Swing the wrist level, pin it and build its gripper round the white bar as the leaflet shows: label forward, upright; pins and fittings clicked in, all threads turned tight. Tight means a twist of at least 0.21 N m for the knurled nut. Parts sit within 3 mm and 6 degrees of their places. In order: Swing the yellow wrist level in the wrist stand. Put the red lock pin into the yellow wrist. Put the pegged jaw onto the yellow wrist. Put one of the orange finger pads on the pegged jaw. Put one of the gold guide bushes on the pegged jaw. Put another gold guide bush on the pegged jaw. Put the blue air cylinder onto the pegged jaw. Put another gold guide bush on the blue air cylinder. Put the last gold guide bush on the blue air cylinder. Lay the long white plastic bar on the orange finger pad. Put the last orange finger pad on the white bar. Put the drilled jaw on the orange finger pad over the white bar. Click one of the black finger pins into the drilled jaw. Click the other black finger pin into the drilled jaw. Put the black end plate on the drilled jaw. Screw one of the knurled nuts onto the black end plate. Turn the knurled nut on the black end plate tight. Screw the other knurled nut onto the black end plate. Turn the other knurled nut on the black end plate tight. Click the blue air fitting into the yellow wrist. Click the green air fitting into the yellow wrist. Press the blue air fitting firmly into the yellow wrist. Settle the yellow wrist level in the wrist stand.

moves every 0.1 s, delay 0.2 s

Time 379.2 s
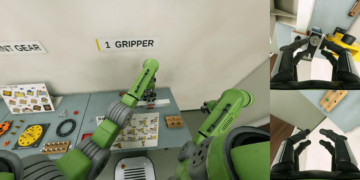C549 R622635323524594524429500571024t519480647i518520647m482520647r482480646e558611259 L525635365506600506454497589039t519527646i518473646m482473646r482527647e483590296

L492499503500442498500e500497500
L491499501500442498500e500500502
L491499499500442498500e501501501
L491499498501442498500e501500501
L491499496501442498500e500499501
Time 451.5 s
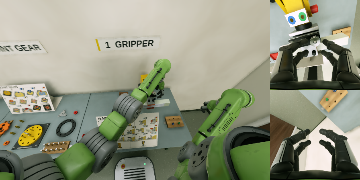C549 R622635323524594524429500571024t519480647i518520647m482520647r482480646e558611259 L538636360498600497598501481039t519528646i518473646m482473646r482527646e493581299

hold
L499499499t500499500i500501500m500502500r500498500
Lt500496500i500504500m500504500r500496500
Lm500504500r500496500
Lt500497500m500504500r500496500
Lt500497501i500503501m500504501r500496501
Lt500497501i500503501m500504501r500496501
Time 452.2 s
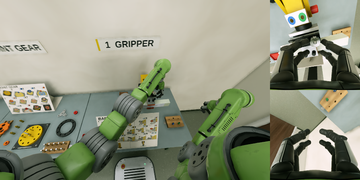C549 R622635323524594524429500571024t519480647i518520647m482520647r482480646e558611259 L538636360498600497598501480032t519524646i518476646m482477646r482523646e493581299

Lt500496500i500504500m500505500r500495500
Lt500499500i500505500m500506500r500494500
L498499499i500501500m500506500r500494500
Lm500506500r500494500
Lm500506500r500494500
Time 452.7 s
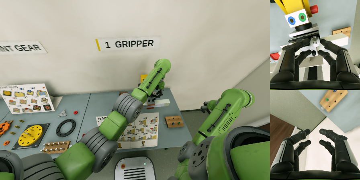C549 R622635323524594524429500571024t519480647i518520647m482520647r482480646e558611259 L538636360498600497598501480027t519522647i518479647m482484647r482516647e493581299

Lm500506500r500494500
Lm500506500r500494500
Lm500506499r500494499
Lt500486495i500520493m500518491r500482491
Lt500474488i500536482m500532478r500468478
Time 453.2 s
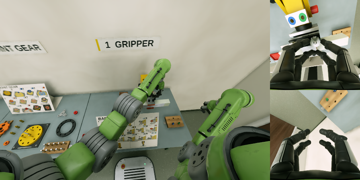C549 R622635323524594524429500571024t519480647i518520647m482520647r482480646e558611259 L537636360498600497598501480028t519522647i518478647m482492647r482508647e493581300

L499499498500502500500t500473487i500536481m500532477r500468477
L497499499500513500500t500472487i500537480m500533477r500467477
L495498499500527501500t499471486i500539478m500535475r500466475
L493498501500542502500t499473487i500538479m500534476r500467476
Re501499501 L492498502500553502500t499472486i500539478m500534475r500466475e502512503
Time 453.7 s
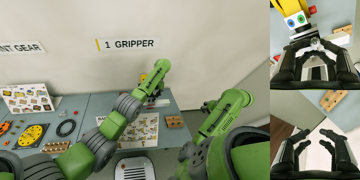C549 R622635323524594524429500571024t519480647i518520647m482520647r482480646e558611259 L537636360498600497595501468022t519519646i518481646m482495645r482505645e493581299

L492498504500558502500t500469484i500543474m500538471r500462471e502515503
Re502503502 L493498505500559502500t500466481i500546469m500541466r500459466e502514503
Re502500502 L495498506500559502500e502512503
Re501498501 L497498507500559502500e502510504
Re501498501 L498498507500559502500e502509504
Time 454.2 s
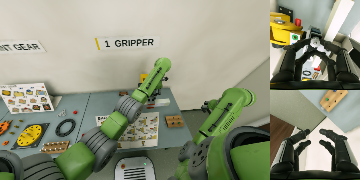C549 R622634323524594524429500571024t519480647i518520647m482520647r482480646e558610259 L534634363493600502525504403022t519519646i518481646m482495645r482505645e493586300

Re501498501 L500498507500559502500e502509503
L501498507500559502500
L503498506500558502500
L504498505500558502500
L505498504500559501500
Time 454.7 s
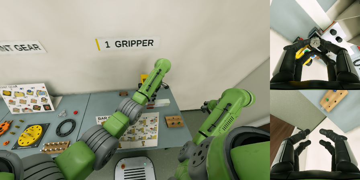C549 R622635323524594524429500571024t519480647i518520647m482520647r482480646e558610259 L535635367495600508426502433022t519519646i518481646m482495645r482505645e494592302

L506498502500559501500
L506498500501559502500
L507498499501559502500
L506498497500559502500
L505498495500559501500
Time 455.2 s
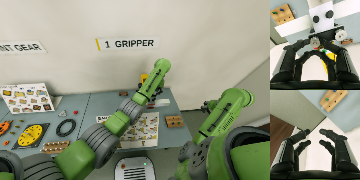C549 R622635324524594524429500571024t519480647i518520647m482520647r482480646e558610259 L540635368502599510406498534022t519519646i518481646m482495645r482505645e495594302

L505498494500558501500
L503498493500559502500
L502498492500559502500
L500498491500559502500
L499498491500559501500
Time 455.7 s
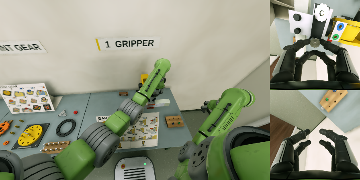C549 R622635324524594524429500571024t519480647i518520647m482520647r482480646e559610259 L542635365506600504485497599022t519519646i518481646m482495645r482505645e495595302

L497498491500559501500
L495498492500559502500
L494498493500559502500
L493498494500557502500
L493498495500548501500
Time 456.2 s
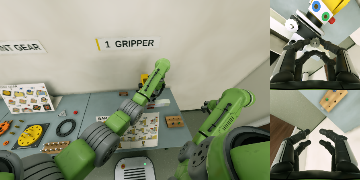C549 R622635323524594524429500571024t519480647i518520647m482520647r482480646e558610259 L541636361503600498580499559022t519519646i518481646m482495645r482505645e495596302

L494498496500537501500
L496498497500520501500
L498498497500507500500t500474487i500537479m500533476r500467476
Lt500491497i500514495m500513494r500487494
Lt500501500i500500501m500500501r500500501
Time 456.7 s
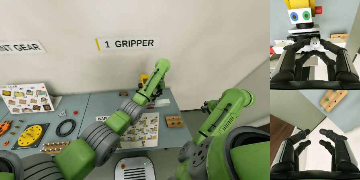C549 R622635323524594524429500571024t519480647i518520647m482520647r482480646e558610258 L538636360499600497600501498022t519519646i518481646m482495645r482505645e495596302

Lt500501500i500499500m500499500r500501500
Lt500501499m500499499r500501499
Lt500501500i500499499m500499499r500501499
Lt500505500i500496500m500494500r500506500
Lt499510500i500491499m500484500r500517500
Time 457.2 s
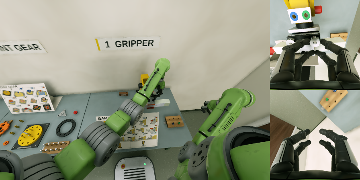C549 R622635323524594524429500571024t519480647i518520647m482520647r482480646e558610259 L538635360499600497600500497028t519522646i518478647m482493646r482507646e495596302

Lt499508501i500492500m500482501r500518501
Lt500503501i500497500
L499498499500498500500t500498500i500502500
L500495499500487500500t500496500
L502492498500473499500i500502500
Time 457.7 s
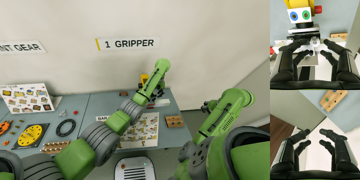C549 R622635323524594524429500571024t519480647i518520647m482520647r482480646e558610259 L538635360500600497600500498044t519530647i518471646m482475647r482525647e495596302

Re501500500 L504491499500458498500r500501500e501498502
L506490501501447498500
L506493503501442498500
L504498504500441498500
L502498505500441498500
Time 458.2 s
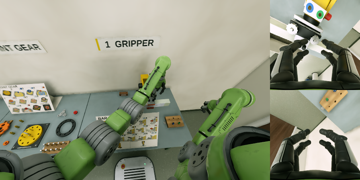C549 R622635323524594524429500571024t519480647i518520647m482520647r482480646e558610259 L541632361504600498579498561038t518527647i518473646m482474647r482527647e495595303

L501499506500441498500
L500499507500441498500
L498498507501441498500
L496498506501442498500
L495499505501442498500e500500499
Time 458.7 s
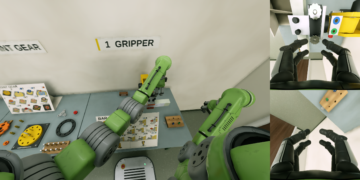C549 R622635323524594524429500571024t519480647i518520647m482520647r482480646e558610259 L543631365506600504482497598038t518527647i518473646m482474647r482527647e495593303

L493499504501441498500e500500500
L492499503500441498500e500498500
L491498502500441497500
L490499500500441498500
L490499498500441498500
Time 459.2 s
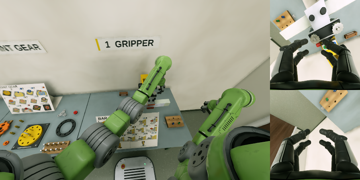C549 R622635323524594524429500571024t519480647i518520647m482520647r482480646e558610259 L540631368502600510405499531038t518527647i518473646m482474647r482527647e495592302

L491499496501442498500
L492499494501442498500
L493500492500441498500e500494499
L494499492500441498500
L495499491500441498500
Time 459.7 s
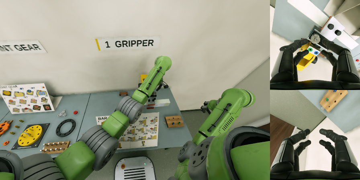C549 R622635323524594524429500571024t519480647i518520647m482520647r482480646e558610259 L535631367495600509428503431038t518527647i518473646m482474647r482527647e494589301

L497499490500441498500
L498500490500441498500
L501499491500441498500e500487500
L502500491500441498500
L504503492500442498500e500494500
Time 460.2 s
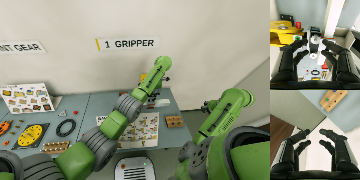C549 R622635323524594524429500571024t519480647i518520647m482520647r482480646e558610259 L534632363493600502528503404038t518527647i518473646m482474647r482527647e493583300

L504507493500443498500e500499501
L505508495501452498500
L503507497501464499500e500503500
L501504498500480500500e501504500
L500500499e501502502
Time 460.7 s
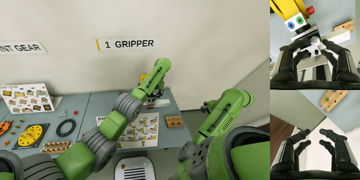C549 R622635323524594524429500571024t519480647i518520647m482520647r482480646e558610259 L537635360497600497595502469038t518527647i518473646m482474647r482527647e493581300

hold
hold
hold
L499499497
Lt500497500i500502500m500503500r500497500
Lt500495500i500505500m500505500r500495500
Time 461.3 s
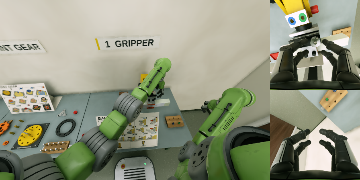C549 R622634323524594524429500571024t519480647i518520647m482520647r482480646e558610259 L537635360498600497598501480038t518527647i518473646m482474647r482527647e493581300

Lt500495500m500505500r500495500
Lt500495500i500504500m500505500r500495500
Lt500495500i500504500m500505500r500495500
Lt500499500i500505500m500505500r500495500
Li500499500m500505500r500495500
